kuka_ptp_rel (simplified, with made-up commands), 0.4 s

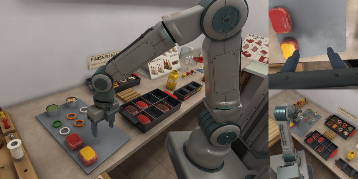R joints 4 17 -9 118 3 45 38, 469 -87 103, 0 0 -100, -80 -60 0, 66. Torso joints 503. Base. Camera 473 369 578, -19 -83 -53, -98 15 12

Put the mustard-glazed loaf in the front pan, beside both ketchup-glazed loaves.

PTP_REL {A1 -3.74, A2 6.60, A3 4.18, A4 -6.93, A5 -1.34, A6 0.33, A7 8.39}
